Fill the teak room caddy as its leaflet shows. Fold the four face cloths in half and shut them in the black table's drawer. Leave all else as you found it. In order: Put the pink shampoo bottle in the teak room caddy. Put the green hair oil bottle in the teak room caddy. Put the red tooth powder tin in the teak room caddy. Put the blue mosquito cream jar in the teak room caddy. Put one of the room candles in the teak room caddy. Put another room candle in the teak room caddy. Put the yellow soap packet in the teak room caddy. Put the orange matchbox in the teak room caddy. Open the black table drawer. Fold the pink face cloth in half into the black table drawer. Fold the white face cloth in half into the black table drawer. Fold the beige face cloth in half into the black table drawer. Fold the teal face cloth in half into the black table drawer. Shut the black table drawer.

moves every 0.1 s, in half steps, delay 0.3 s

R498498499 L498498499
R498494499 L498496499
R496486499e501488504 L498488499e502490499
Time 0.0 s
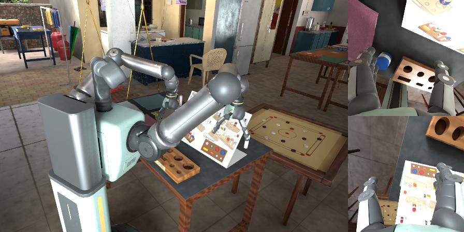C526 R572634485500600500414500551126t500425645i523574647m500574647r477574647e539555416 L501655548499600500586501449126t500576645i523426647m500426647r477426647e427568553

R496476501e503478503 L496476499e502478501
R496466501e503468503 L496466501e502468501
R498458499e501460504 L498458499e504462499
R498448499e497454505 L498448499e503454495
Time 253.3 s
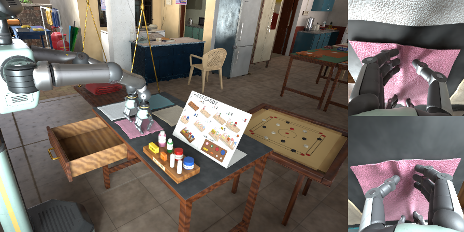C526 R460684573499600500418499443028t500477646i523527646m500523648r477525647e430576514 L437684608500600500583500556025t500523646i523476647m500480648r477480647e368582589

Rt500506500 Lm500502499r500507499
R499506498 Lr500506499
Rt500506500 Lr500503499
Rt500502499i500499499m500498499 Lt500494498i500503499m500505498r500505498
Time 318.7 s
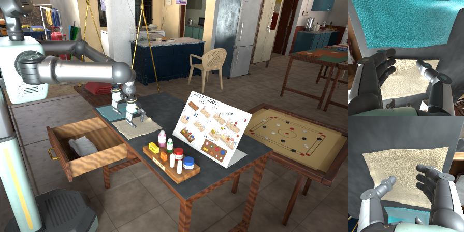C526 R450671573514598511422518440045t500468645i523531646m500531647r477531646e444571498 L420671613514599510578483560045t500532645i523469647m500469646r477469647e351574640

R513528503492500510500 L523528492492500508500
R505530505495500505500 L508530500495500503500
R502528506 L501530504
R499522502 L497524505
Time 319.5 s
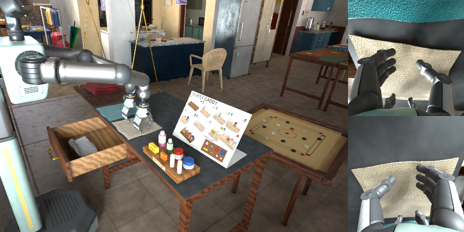C526 R459682573498600498420497440044t500468645i523531646m500530647r477531646e441577511 L434683605498600498580503560045t500532645i523469647m500469646r477469647e366584611

hold
hold
R499498502 L494498502
hold
R497498503 L494498502
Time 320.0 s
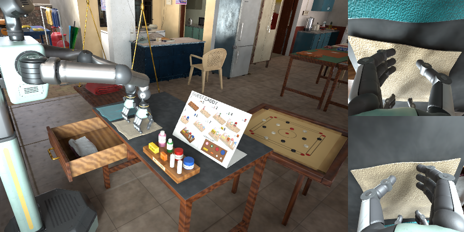C526 R459683573498600498420497440044t500468645i523531646m500530647r477531646e441577511 L435683605498600498580502560045t500532645i523469647m500469646r477469647e366584611

R496498501
hold
hold
R499500498 L494500502
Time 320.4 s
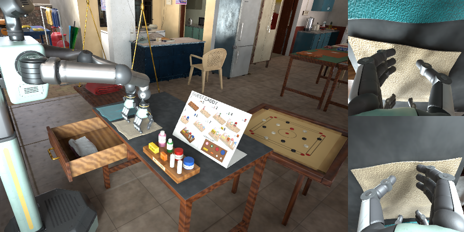C526 R459683574498600498420497440044t500468645i523531646m500530647r477531646e441577511 L434683606498600498580502560045t500532645i523469647m500469646r477469647e366584611

R502502499 L495502503
R502504499 L494504502
R498504501 L496504499
R498504499 L496504499
R498504499 L494504500
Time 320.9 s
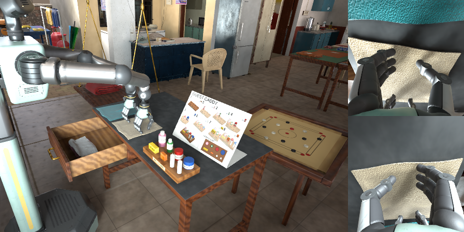C526 R460683574498600498420497440044t500468645i523531646m500530647r477531646e441577511 L435683606498600498580502560045t500532645i523469647m500469646r477469647e366584611

R498504499 L494504500
hold
R498504499
Ri500499500 L494506500
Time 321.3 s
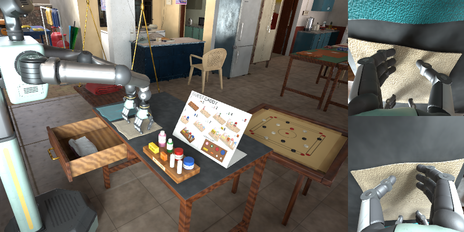C526 R460684574498600499420498440044t500468645i523531646m500530647r477531646e441578512 L435684606499600498580502560045t500532645i523469647m500470646r477470647e367585610

Rm500500499
hold
Lm500500501
Rt500499500 Li500501500
hold
Rt500503500i500497500m500498500r500497500 Lt500497500i500504500m500503500r500503500
R498504499t500505500i500495500m500496500r500495500 L494504500t500495500i500505500m500506500r500505500
hold
Ri500495500m500496501r500495500 Lt500499500i500505500m500506500r500505500
Rt500499500i500495500m500496501r500495500 Li500505500m500506500r500505500
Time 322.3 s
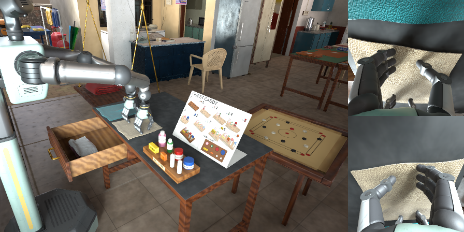C526 R460684574498600499420498440044t500468645i523531647m500530646r477530646e441578512 L435684606499600498580502560045t500532645i523470647m500470647r477470647e367585609

Ri500495500m500496500r500495500 Li500505500m500506499r500505500
Ri500495500m500494500r500495500 L496504501i500506500m500507499r500505500
Ri500495500m500494500r500494500 Li500506500m500507499r500506500
Ri500495500m500494500 Lt500499500i500506500r500506500
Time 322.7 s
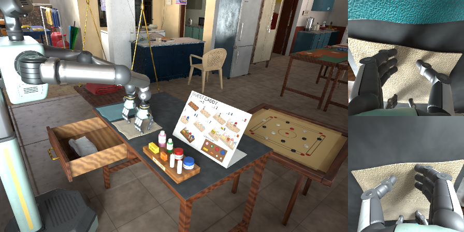C526 R460684574498600499420498440040t500469645i523526647m500527647r477527647e441578512 L434684606498600498580502560042t500532645i523473647m500473647r477474647e367585610

Ri500494500m500494500r500493500 Li500507499m500506500r500506500
Ri500494499m500493499r500493499 Li500508499m500506500r500507499
Ri500494499m500493499r500492499 Li500503499m500506500r500507499
Ri500494500m500493499r500498499 Lm500506499r500507499
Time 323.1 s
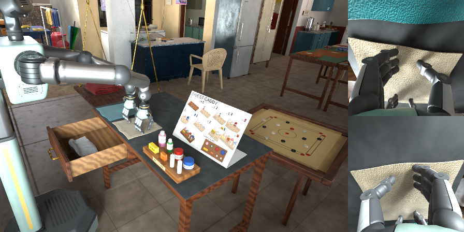C526 R459684574498600499420498440037t500467645i523522647m500523647r477524647e441578512 L434684606498600498580502560037t500533645i523475648m500478647r477479647e367585609

R498504501i500495500m500494500r500499499 Lm500507499r500506499
Ri500495500m500495500 Lt500499500r500506500
Ri500494499m500494499 L496506501m500506500r500506500
Ri500494500m500493499 Lm500506500r500506500
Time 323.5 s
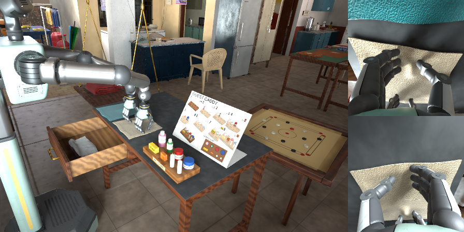C526 R459684574498600499420498440031t500467645i523515647m500516647r477521647e441578512 L434684606498600498580502560033t500533645i523478647m500482647r477485647e367585609

Ri500494500m500493499 L497504503m500507499r500505499
Ri500494500m500494500 Lt500496499i500502499m500504498r500505498
Ri500493499m500493499 Lt500487497i500506498m500508496r500508496
Rt500501500i500496499m500497499 Lt500479494i500511497m500510496r500512495
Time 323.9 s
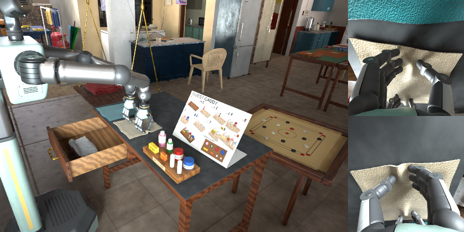C526 R459684574498600499420498440028t500467645i523512647m500513647r477521647e441578512 L434684606498600498580502560030t500533645i523478647m500485648r477487648e367585610

R500504500t500509498i500493497m500493497r500495499 L496504501t500479493i500511497m500510496r500512495
Rt500518495i500489495m500489495r500491497 Lt500483495i500510498m500509498r500510497
R498502501t500523493i500487494m500487494r500489496 L496502499t500489497i500508498m500508498r500507498
Rt500519494i500489495m500489495r500490497 L494502500t500490497i500506499m500509498r500505499
